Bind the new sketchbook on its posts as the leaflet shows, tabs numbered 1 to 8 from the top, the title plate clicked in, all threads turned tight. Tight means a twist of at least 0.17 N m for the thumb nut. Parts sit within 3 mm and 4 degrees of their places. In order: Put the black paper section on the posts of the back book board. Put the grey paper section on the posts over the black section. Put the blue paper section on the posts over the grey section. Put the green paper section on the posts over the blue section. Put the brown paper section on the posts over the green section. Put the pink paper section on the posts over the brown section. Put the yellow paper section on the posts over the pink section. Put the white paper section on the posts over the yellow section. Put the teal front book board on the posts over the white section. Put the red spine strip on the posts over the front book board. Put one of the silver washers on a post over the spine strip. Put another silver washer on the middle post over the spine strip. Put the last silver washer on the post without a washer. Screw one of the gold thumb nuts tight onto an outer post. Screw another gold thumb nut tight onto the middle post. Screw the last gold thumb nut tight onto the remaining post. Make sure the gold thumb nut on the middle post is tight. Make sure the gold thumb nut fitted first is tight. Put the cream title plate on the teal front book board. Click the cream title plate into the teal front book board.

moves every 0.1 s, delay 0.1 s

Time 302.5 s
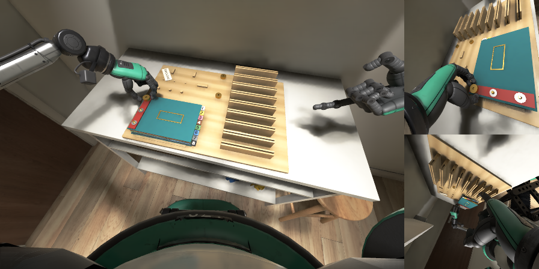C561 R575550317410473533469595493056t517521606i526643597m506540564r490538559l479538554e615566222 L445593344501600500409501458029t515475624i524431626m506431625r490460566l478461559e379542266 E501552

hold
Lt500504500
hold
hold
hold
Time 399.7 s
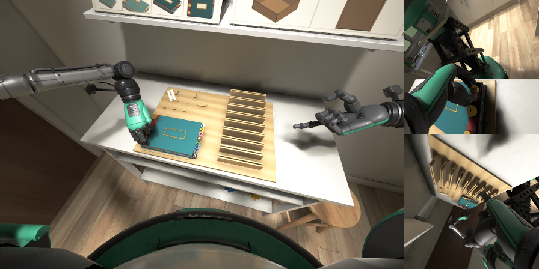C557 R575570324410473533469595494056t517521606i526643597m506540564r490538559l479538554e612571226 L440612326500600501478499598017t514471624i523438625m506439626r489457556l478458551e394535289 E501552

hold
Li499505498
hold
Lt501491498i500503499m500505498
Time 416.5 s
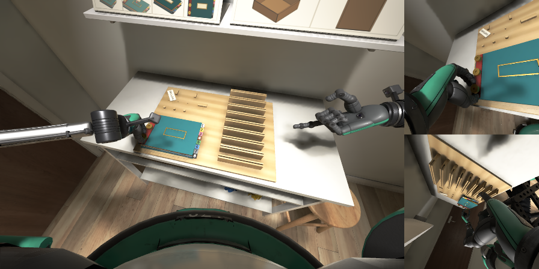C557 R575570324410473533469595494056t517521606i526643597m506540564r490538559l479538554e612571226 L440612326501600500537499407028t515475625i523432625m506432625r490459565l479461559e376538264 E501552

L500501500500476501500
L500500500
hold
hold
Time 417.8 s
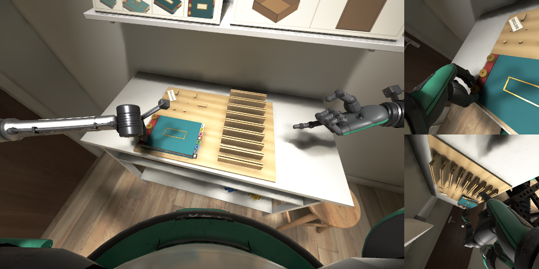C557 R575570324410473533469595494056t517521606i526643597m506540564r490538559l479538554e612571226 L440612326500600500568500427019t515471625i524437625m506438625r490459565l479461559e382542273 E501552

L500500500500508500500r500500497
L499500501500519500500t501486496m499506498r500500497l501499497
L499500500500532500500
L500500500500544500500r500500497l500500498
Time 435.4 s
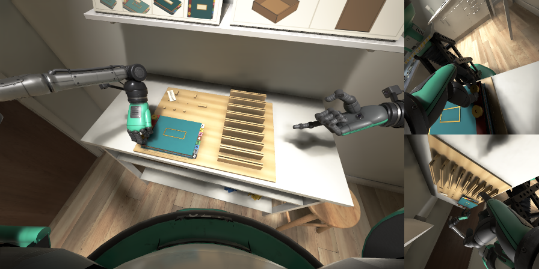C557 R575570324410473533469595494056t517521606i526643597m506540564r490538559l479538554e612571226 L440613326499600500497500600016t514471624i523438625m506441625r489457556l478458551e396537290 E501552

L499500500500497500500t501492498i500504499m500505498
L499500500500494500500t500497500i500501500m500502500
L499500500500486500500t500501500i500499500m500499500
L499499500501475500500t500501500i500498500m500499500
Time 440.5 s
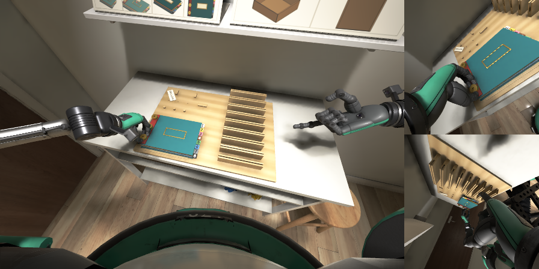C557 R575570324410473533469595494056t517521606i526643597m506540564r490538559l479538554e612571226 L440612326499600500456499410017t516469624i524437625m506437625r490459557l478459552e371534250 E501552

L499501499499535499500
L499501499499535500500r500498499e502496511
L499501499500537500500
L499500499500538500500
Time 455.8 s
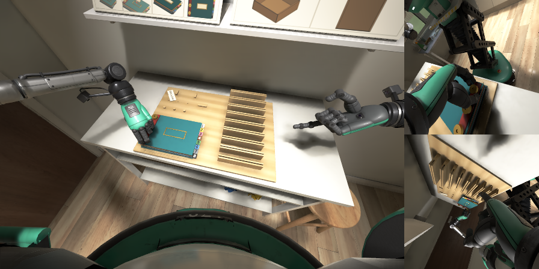C557 R575570324410473533469595494056t517521606i526643597m506540564r490538559l479538554e612571226 L440613326500600500443500582028t515475624i524431625m507431625r490459566l479461559e389537283 E501552

hold
Ll500501501
Ll500501501
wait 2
L500500500500499500500
L500500500500495500500
L500499500500486500500
L500498499500476500500
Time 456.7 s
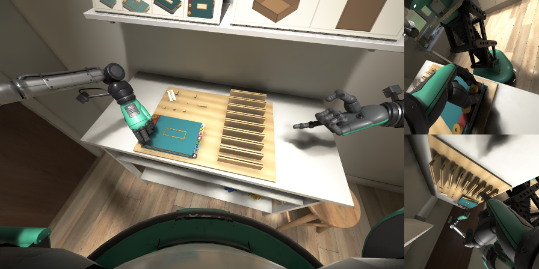C557 R575570324410473533469595494056t517521606i526643597m506540564r490538559l479538554e612571226 L440613326499600500436500577028t515475624i524431625m507431625r490459566l479461560e387537282 E501552

L500498499500463500500
L500498499500453500500e475494466
L500498499500448500500
L500499500501446500500
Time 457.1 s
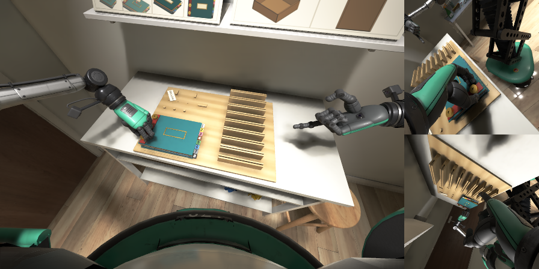C557 R575570324410473533469595494056t517521606i526643597m506540564r490538559l479538554e612571226 L440612326499600499403499524028t515475624i524431625m507431625r490459566l479461560e378535269 E501552

L500501500501448500500
L500502499500450500500
L501501499500457500500
L501500500501465500500
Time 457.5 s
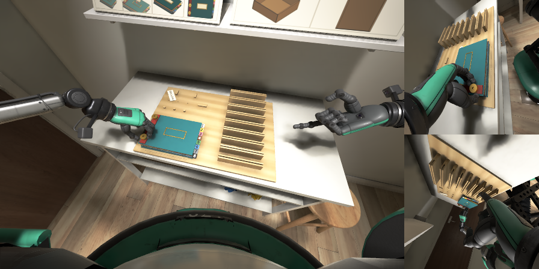C557 R575570324410473533469595494056t517521606i526643597m506540564r490538559l479538554e612571226 L440613326499600499411499455028t515475624i524431625m507431625r490459566l479461560e372534255 E501552

L501500500501478499500
hold
hold
hold
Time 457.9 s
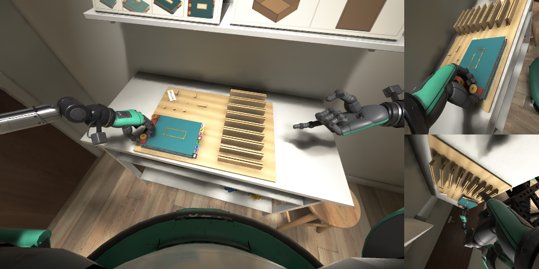C557 R575570324410473533469595494056t517521606i526643597m506540564r490538559l479538554e612571226 L440613326500600500421500439028t515475624i524432625m507431625r490459566l479461560e371533252 E501552

hold
hold
L499500500
L499501500500500501500
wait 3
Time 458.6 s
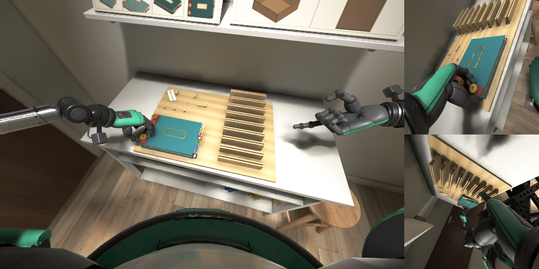C557 R575570324410473533469595494056t517521606i526643597m506540564r490538559l479538554e612571226 L439613326500600500421499439028t515475624i524432625m507431625r490459566l479461560e371533252 E501552

hold
hold
hold
L501498500
L502498501
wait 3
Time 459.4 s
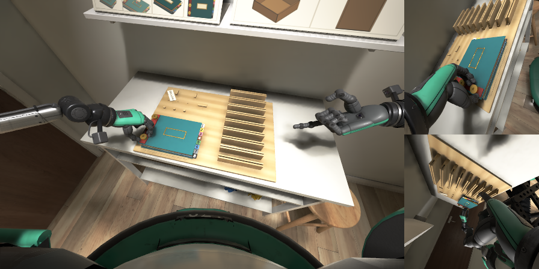C557 R575570324410473533469595494056t517521606i526643597m506540564r490538559l479538554e612571226 L440612326499600500421499439028t515475624i524431625m507431625r490459566l479461560e371533253 E501552

Lt500496500i500504500m500505500
hold
Lt500496500i500504500m500505500
Lt500502500i500504500m500505500
L500499500i500504500m500505500
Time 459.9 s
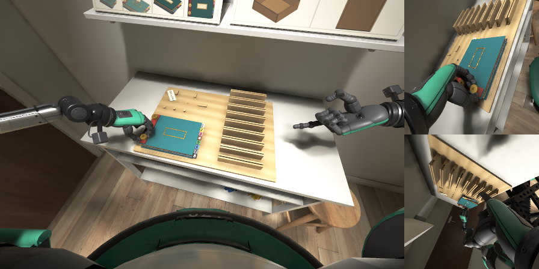C557 R575570324410473533469595494056t517521606i526643597m506540564r490538559l479538554e612571226 L440612327500600500421499439021t515474624i524437625m507438626r490459566l479461560e371533253 E501552

Li500505500m500500499
Lt500499500i500501500m500502499
Lt501488497i499505498m499507497r500500499l500500499
Lt501481495i498508497m499511496r500500497l501500497
Lt501481495i498509497m499511496
L500500499500504500500t502478493i498511496m499512495r500500497l501499497
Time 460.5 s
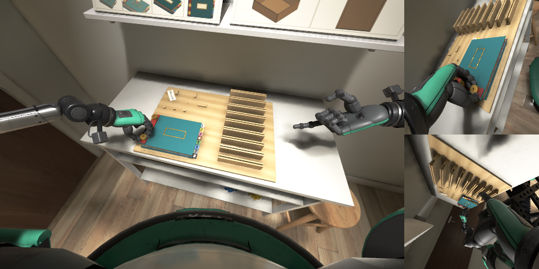C557 R575570324410473533469595494056t517521606i526643597m506540564r490538559l479538554e612571226 L440612326500600500421499439017t515471624i523439625m506439625r490459564l479461558e371533252 E501552

L500500499500513500500t503475491i498513495m499514494r500500497l501499497
L500500500500519500500t503475490m500514493
L499500500499521500500i498514495r500500497l500500498e504499513
L500499499499516500500l500500498
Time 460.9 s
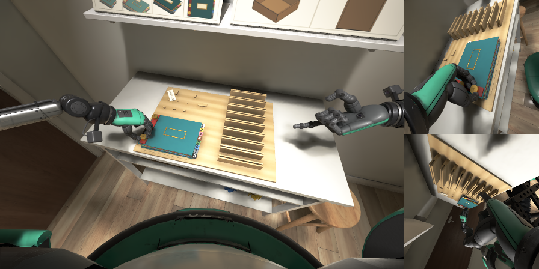C557 R575570324410473533469595494056t517521606i526643597m506540564r490538559l479538554e612571226 L440612327499600500411499455015t517470624i523438625m506441625r490460560l479460554e372534256 E501552

L500499498500508500500t500472489i498517494m499514493r500499497l500500498
Lt499469487i498519492m499515492l500499498
L500499498500501500500t499466484i497521491m499516491
Lt499467485r500499499
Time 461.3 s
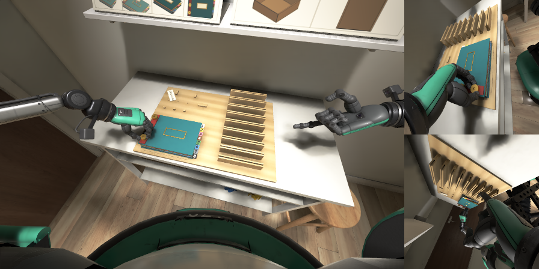C557 R575570324410473533469595493056t517521606i526643597m506540564r490538559l479538554e612571225 L440612327499600500406499465015t519469624i524438625m506441625r490459557l479460552e373533257 E501552

Li496520492l500499499
Lt499467485r499499499
hold
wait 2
L500500499500507500500t498467485r500499499
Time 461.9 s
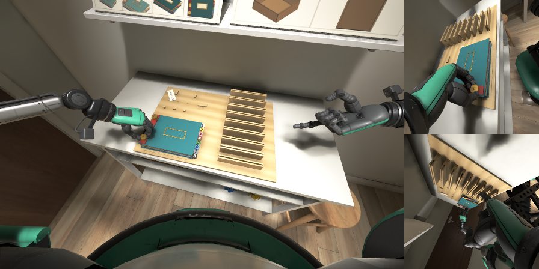C557 R575570324410473533469595494056t517521606i526643597m506540564r490538559l479538554e612571226 L440612327499600500406499466015t518469623i522438625m505441625r490458556l478458551e373533257 E501552

L500500499500513500500
L500500499500516500500
L500499499500515500500t496467485i498521491
L500499499499510500500
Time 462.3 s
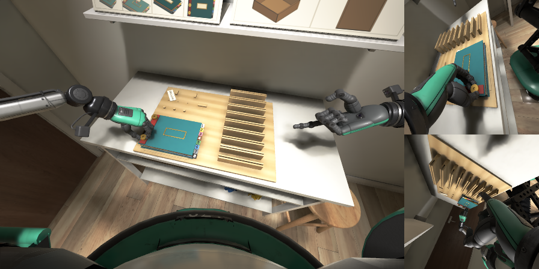C557 R575570324410473533469595493056t517521606i526643597m506540564r490538559l479538554e612571225 L440612327499600500401499484014t518469623i522437626m505443624r490457556l478458551e374534260 E501552

hold
hold
L500499499500501500500t494468485i499523491
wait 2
L500499499500508500500t493468485i499522491m501514492
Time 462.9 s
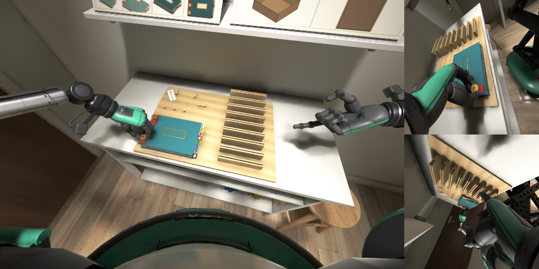C557 R575570324410473533469595493056t517521606i526643597m506540564r490538559l479538554e612571225 L440612327500600500401500488014t518469623i522437626m505443624r490457556l478458551e375534261 E501552

L500499499500515500500
L501499499499518500500
L501499498499517501500t492468485i495520492
L500499496499512501500t503471487i494523491m498516492
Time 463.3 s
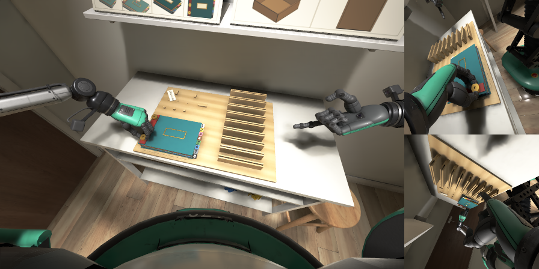C557 R575570323410473533469595493056t517521606i526643597m506540564r490538559l479538554e612571225 L441612327500600500400500507000t506456618i526440625m507446623r490457556l478458551e377535266 E501552

L496499497t512481492i495519493m497516493
hold
Lt511484492i494514494m495518491
L494502502t509486494i496511496m495519491
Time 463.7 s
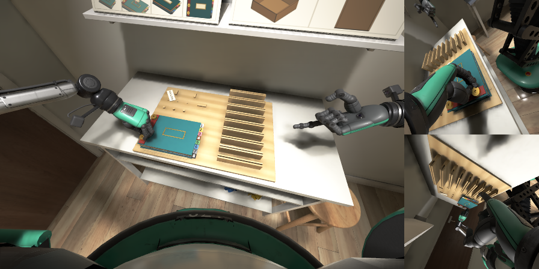C557 R575570324410473533469595494056t517521606i526643597m506540564r490538559l479538554e611571226 L441611327500600500401500515000t510448617i524450623m510444625r490457556l478458551e377536268 E501552

L496500502t509485493i496512495m495520490r500500501
L498496501t509484492i496513494m496521489e499495499
L499492501t509483490m497522487
L501490502i498514493r500500499
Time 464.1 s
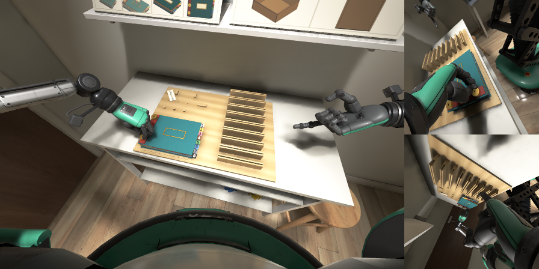C557 R575570324410473533469595494056t517521606i526643597m506540564r490538559l479538554e612571226 L441611326499600499401499515000t509448618i521450623m508444627r490457556l478458551e377534267 E501552

L501494501500500500500t510481489i499511495m496523487r500500499
L501498500t510483491i500507497m496521488r500499498l500499499
Lt509491496i501502500m497517492r500499498l500499498
L500499500t508494497i501497502m497514493r500500499l500500499
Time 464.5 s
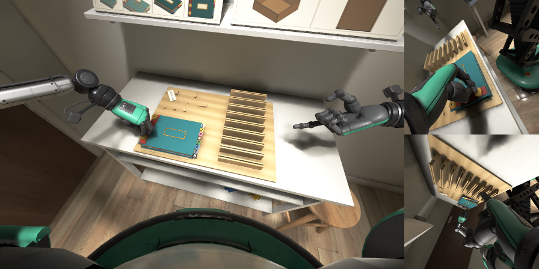C557 R575570324410473533469595494056t517521606i526643597m506540564r490538559l479538554e612571226 L442608326499600499401499515000t509449618i520460620m508444627r490457555l478458550e377534267 E501552

L500497500t506508501i503487504m497503496r500502504l500501501
L500496500t505523504i503480504m498489499r500503509l501502506
Lt505528505i503478504m500483500r500502507l501502507
Li502481502
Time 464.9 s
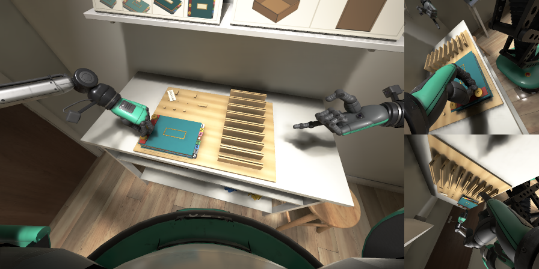C557 R575570324410473533469595494056t517521606i526643597m506540564r490538559l479538554e612571226 L442607326499600499401499515006t514462621i523444624m507439625r490459561l478459553e377534267 E501552

Lr500500502
Lt500503501m500499500r500500502l500500502
Li499499500m500501499r500500502
Lt500499501r500500502l500500502
